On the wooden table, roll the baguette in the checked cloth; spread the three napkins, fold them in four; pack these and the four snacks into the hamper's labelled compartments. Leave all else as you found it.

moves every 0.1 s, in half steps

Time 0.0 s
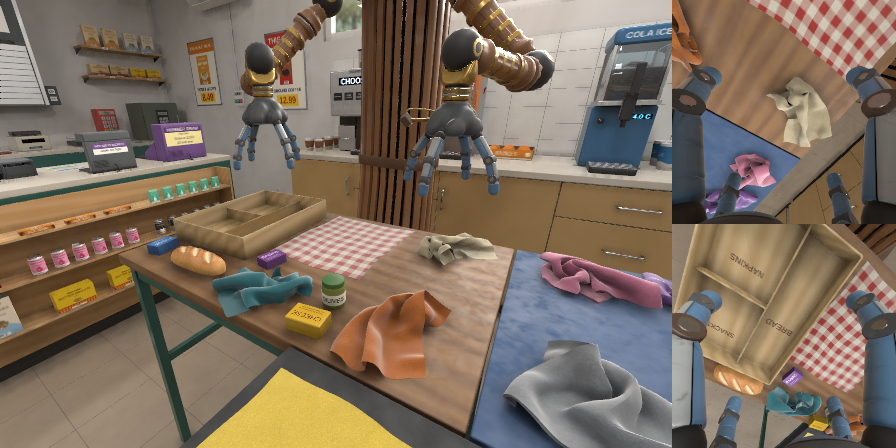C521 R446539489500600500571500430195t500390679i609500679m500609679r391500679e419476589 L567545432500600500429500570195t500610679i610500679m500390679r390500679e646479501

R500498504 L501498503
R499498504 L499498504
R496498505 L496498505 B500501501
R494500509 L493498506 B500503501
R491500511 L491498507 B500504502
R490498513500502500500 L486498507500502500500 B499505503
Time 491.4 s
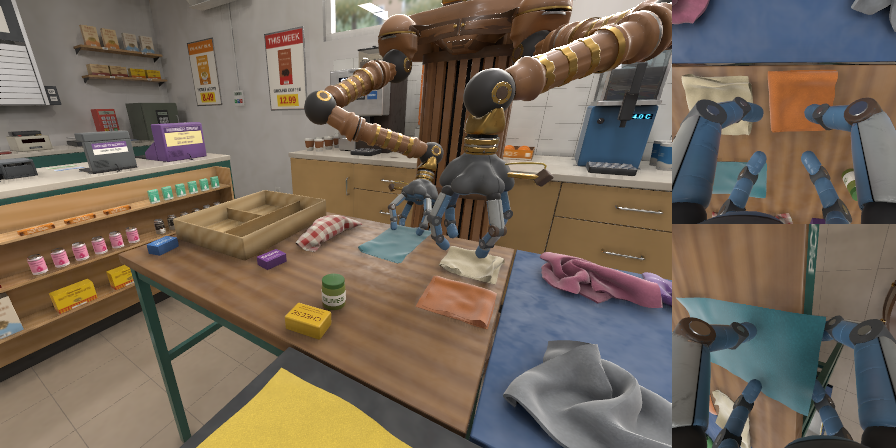C521 R560600487470584455592538510100t500440679i559500678m500560679r440500679e487501523 L568568395500600500519500402080t500549679i549500679m500450679r451500679e664464418

R499498502503500499500i496500500m500496500r504500500
R499498502505500498500t500507498i490500498m500490498r510500498
R499494502509500495500t500504500i497500500m500497500r503500500
R499490502509500493500t500502500i498500500m500497500r502500500e483476506
R497488501510500491500t500504499i494499499m499494499r505500499
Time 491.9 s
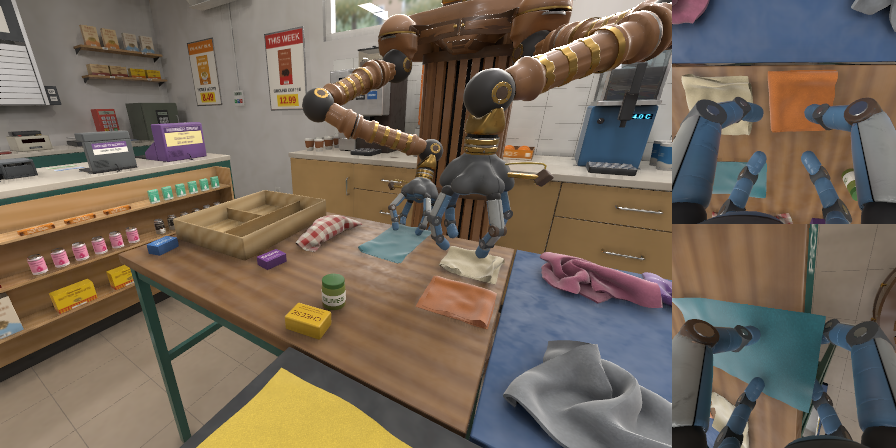C521 R561600487472587459593535512088t500446678i553501678m501554678r446500678e485498524 L568568395500600500519500402080t500549679i549500679m500450679r451500679e664464418

R499488502512500492500t500506499i492499499m499491498r508500499
R499490502512500492500t500505499i494500499m499493498r506500499
R499490502511500494500t500503500i496500500m500495500r504500500
R499492502511500494500t500503500i496500500m500496500r503500500
R499492502512500492500t500503500i496500500m500496500r504500500
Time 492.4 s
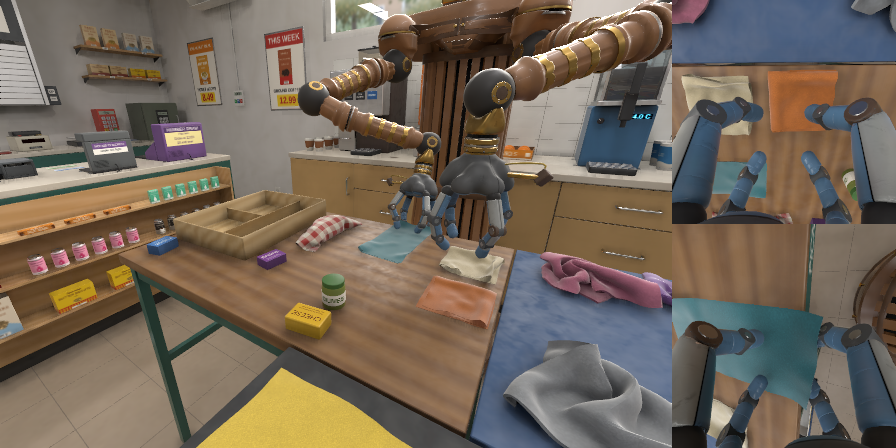C521 R561597487479593470595526516073t500453677i546500677m500546677r454500677e481493526 L568568395500600500520500402080t500549679i549500679m500450679r451500679e664464418

R499492502510500491500t500504500i495500499m500494499r505500499
R501492503509500493500t500505500i494500499m500493499r506500499
R501494503509500495500t500506499i493500498m499492498r507500498
R499494502507500494500t500503500i496500500m499497500r503500500
R499494502506500496500t500503500i496500500m499496500r504500500
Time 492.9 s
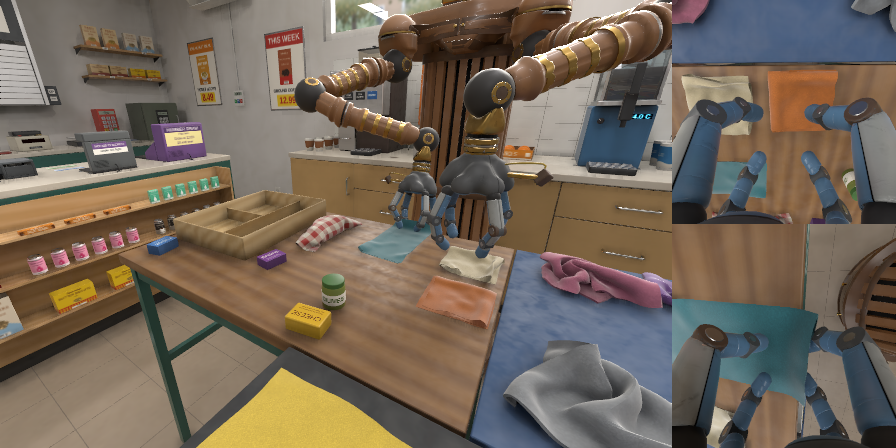C521 R561596487486596478597519518059t500460677i538500676m501538676r462500676e478491528 L568568395500600500519500402080t500549679i549500679m500450679r451500679e664464418

R499496502503500497500t500504499i495500499m499495499r504500500
R499496502t500505499i494500498m500493498r506500499
R499496502t500506499i492499498m500491498r507500499
R501496503t500505499i493499498m500491497r507500498
Rt500504499i495500499m500494499
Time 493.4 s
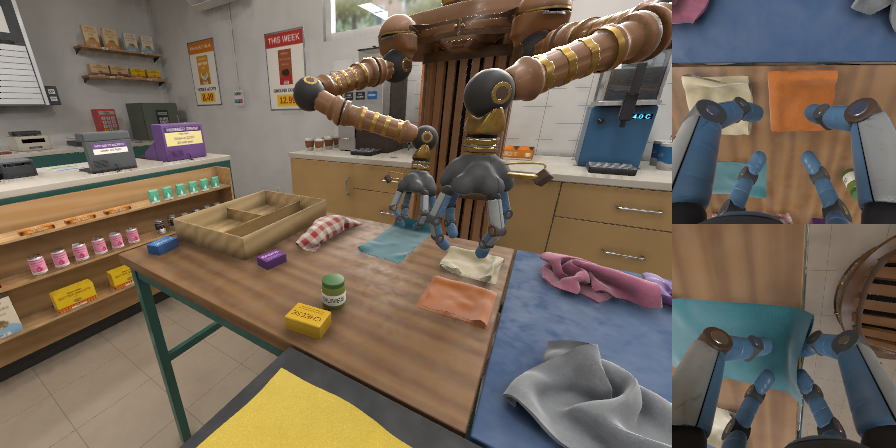C521 R561595487487597479597517518043t500467676i530500674m500530675r469500675e477490529 L568568395500600500519500402080t500549679i549500679m500450679r451500679e664464418

R500498504t500495503i507500504m500507504r494500504
R500498504t500498504i505500505m500505505r496500505
Rt500499503i503500504m500502504
R501498503t500504500i498500501r503500501
Ri498500500m500499500r502500500
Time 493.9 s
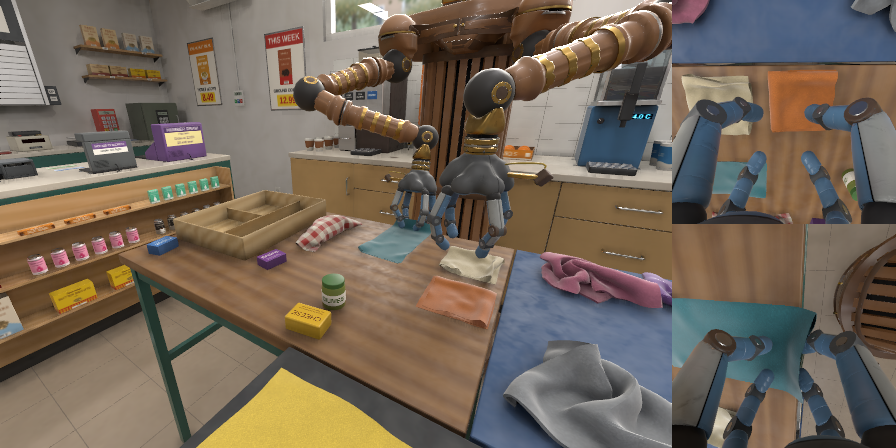C521 R562594488487597479597517518046t500466679i533500679m500532679r467500679e477490529 L568568395500600500519500402080t500549679i549500679m500450679r451500679e664464418

Rt500507497i491500496m500491496r509500496
Rt500512495i484500493m500483492r517500492
Rt500499500i501500500m499500500r499500500
Rt500500501i498500500m500498500r502500500
Rt500495503i506500504m500507504r493500504
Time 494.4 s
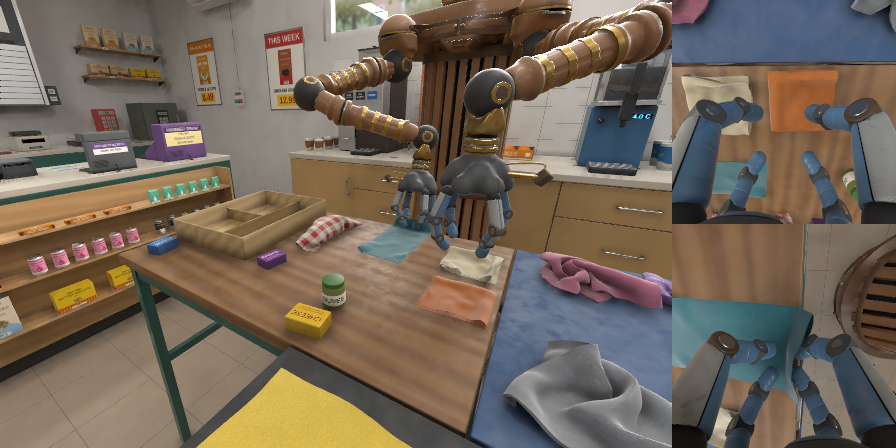C521 R562594488487597479597517518033t500472677i526500676m500525676r475500676e477490529 L568568395500600500519500402080t500549679i549500679m500450679r451500679e664464418

Rt500501502i501500503m500502503r499500503
R500498504t500499501i502500501m500501501r498500501
Rt500506497i491500496m500491496r509500496
Rt500501499i498500499m500498499r502500499
Rt500505498i493500497m500493497r507500497
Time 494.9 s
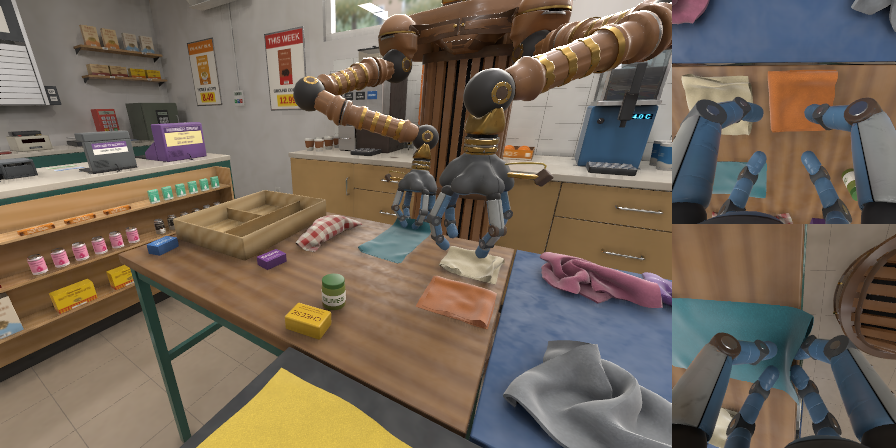C521 R562594488487597479597517518027t500475677i523500676m500522676r478500676e477490529 L568568395500600500519500402080t500549679i549500679m500450679r451500679e664464418

Rt500498502i504500503m500504503r496500503
R501500503t500501502i501500503m500502503r498500503
Rt500498501i502500501m500502501r498500501
Rt500506497i490500495m500490495r510500495
Rt500501499i498500499m500498499r502500499
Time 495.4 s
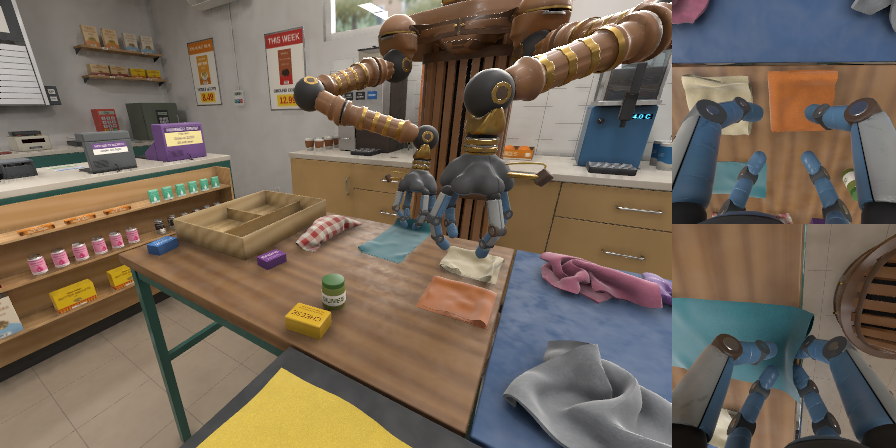C521 R562594488487597479597517518026t500475677i522500677m500521677r478500677e477490529 L568568395500600500519500402080t500549679i549500679m500450679r451500679e664464418

Rt500506498i492500497m500492497r508500497
Rt500509496i488500494m500488494r512500494
Rt500512494i483500491m500484491r516500491
Rt500495504i509500505m500510505r491500505
Rt500493505m498511506
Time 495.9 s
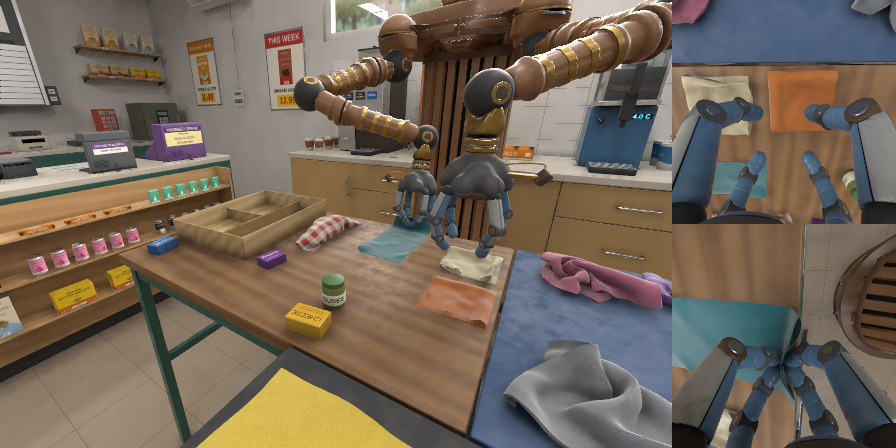C521 R562594488487597479597517518010t500484675i513500673m501513674r486499674e477490529 L568568395500600500519500402080t500549679i549500679m500450679r451500679e664464418

Rt500496502i503500502m499502502r497501502
Rt500508496i488500494m500487494r512500494
R501498503t500500501i500500501m500501501r500500501
Rt500500501i501500500m500501500r499500500
Rt500496503i506500504m499505504r495501504
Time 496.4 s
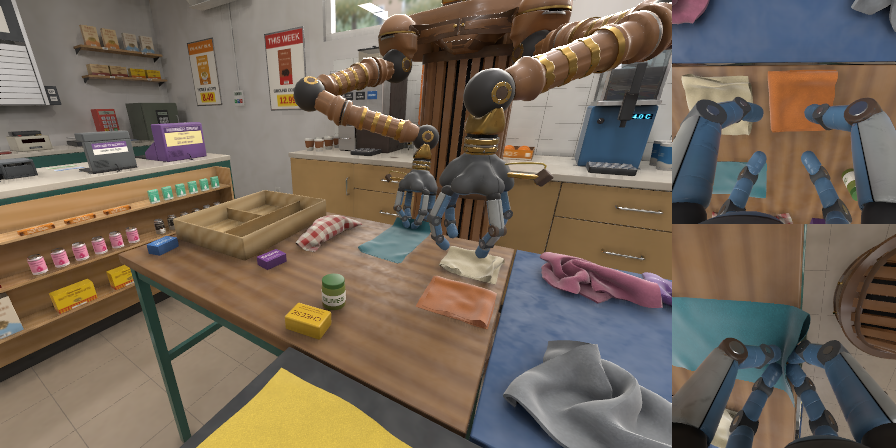C521 R562594488487597479597517518016t500481678i517500676m500517677r483500677e478490528 L568568395500600500519500402080t500549679i549500679m500450679r451500679e664464418

Rt500501500i500500501m499500500r500500501
R500500504t500506497i491500496m500491496r509500496
Rt500501500i501500500m501500500r500499500
Rt500504498i495500497m500494497r506500497
R499498502t500497502i505500503m500505503r496501503
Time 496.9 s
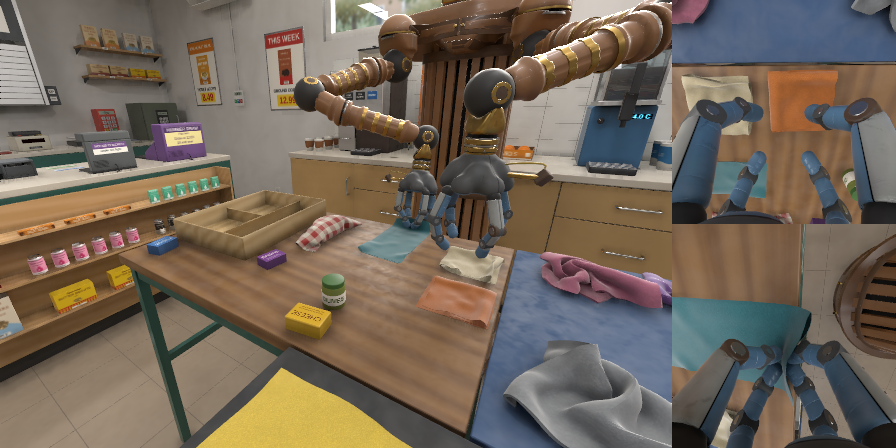C521 R562595488487597479597517518012t500483677i515500676m500514676r485499676e478490529 L568568395500600500519500402080t500549679i549500679m500450679r451500679e664464418

Rt500501500i499500500m500499500r502501500
Rt500506497i491500495m500491495r509500495
Rt500512493i483500490m500482489r518500489
Rt500511494i484500491m499483490
Rm498485491
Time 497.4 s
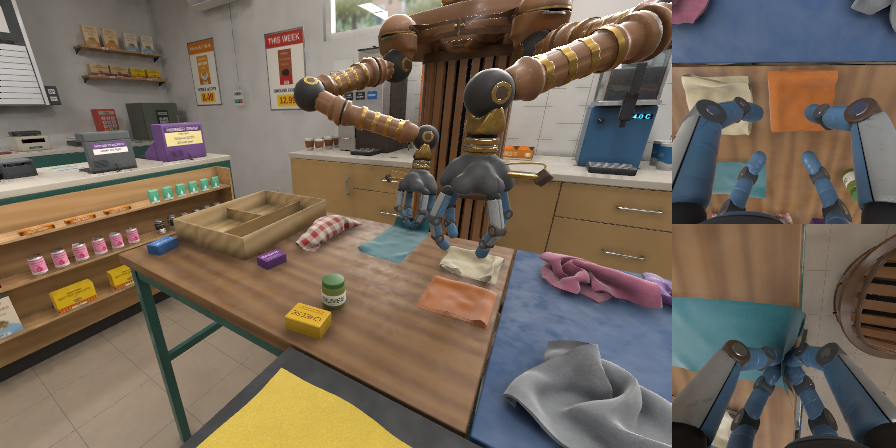C521 R562594488487597479597517518007t500486676i512501675m502512675r488498675e478490528 L568568395500600500519500402080t500549679i549500679m500450679r451500679e664464418

R500500504
Rr515502491
hold
R501498503m498485491
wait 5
R499500504
hold
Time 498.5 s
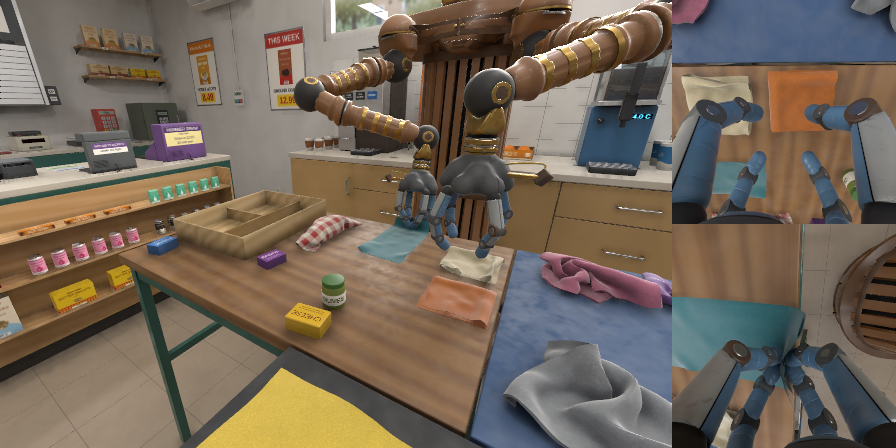C521 R562595488487597479597517518007t500486676i512501675m502512675r488498675e478490529 L568568395500600500519500402080t500549679i549500679m500450679r451500679e664464418

hold
R499498502
hold
R499498502
R497494501502500501500
R496488499503500499500
R492480493503500497500
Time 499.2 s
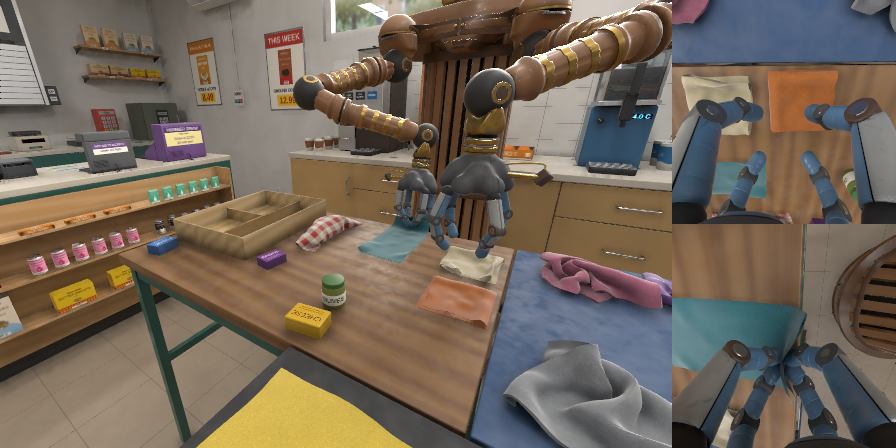C521 R562593488487597481597517518007t500486676i512501675m502512675r488498675e477489529 L568568395500600500519500402080t500549679i549500679m500450679r451500679e664464418

R488472487506500496500
R486466481509502495500e485464505
R484464476511502494500
R481464473514500491500
R477466471515500489500
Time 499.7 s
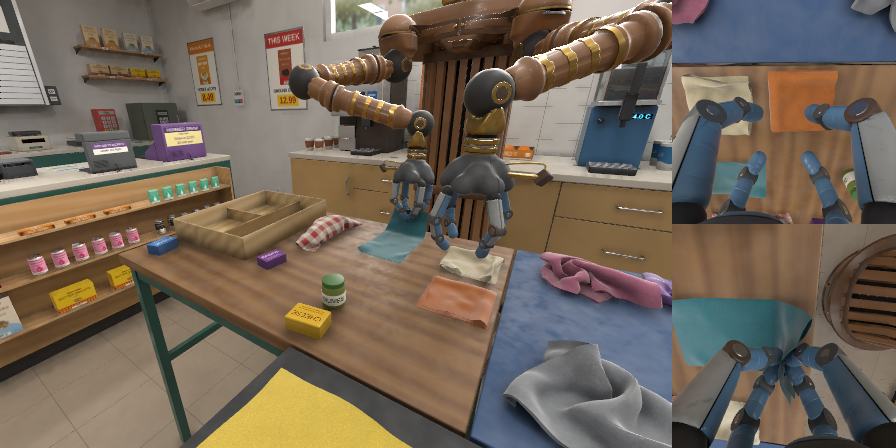C521 R557584481494599491598508519007t500486676i512501675m502512675r488498675e474480530 L568568395500600500519500402080t500549679i549500679m500450679r451500679e664464418

R476470469516502487500
R476472469518502488500
R476476469518502488500
R478482470518502488500e501494498
R479484472518500488500
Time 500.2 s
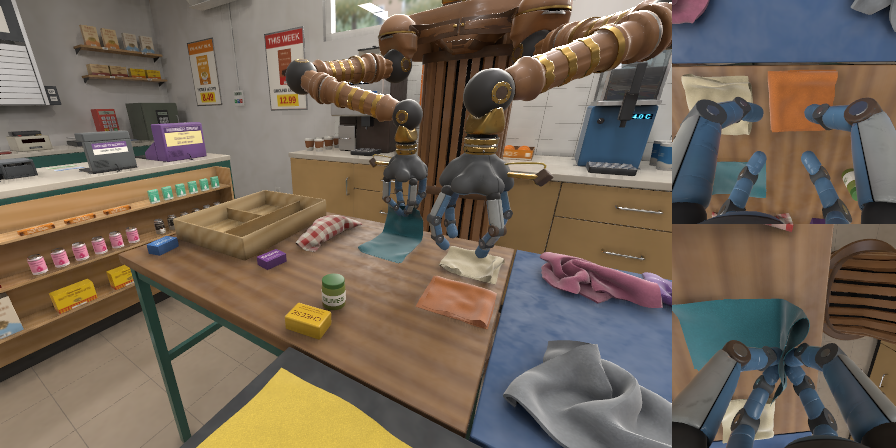C521 R551577473506599508598493517007t500486676i512502675m502512675r488498675e471476532 L568568395500600500520500402080t500549679i549500679m500450679r451500679e664464418

R479486472518500488500
R479488472516502487500
R479492472515502489500
R478496470518502488500
R476502469518500488500
